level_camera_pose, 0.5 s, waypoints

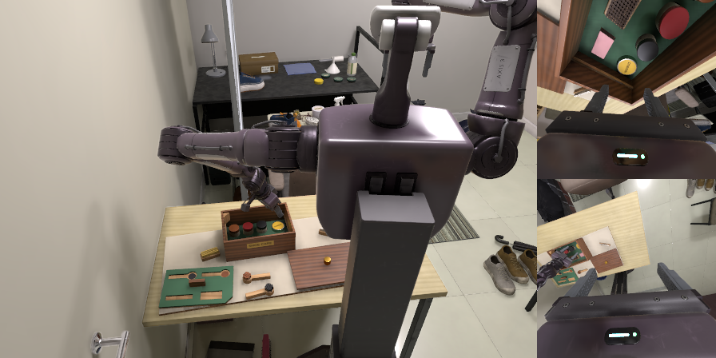R 406 421 1096, 0 100 0, 100 0 -10, 110. L -11 939 1062, 31 91 27, -64 -1 77, 63. Base. Camera 1878, -2 60 80, 100 3 0
R601605524500600500600500490110 L497735516531591527436499577063 B500500500

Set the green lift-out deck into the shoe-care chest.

L480734500508595530403500525037
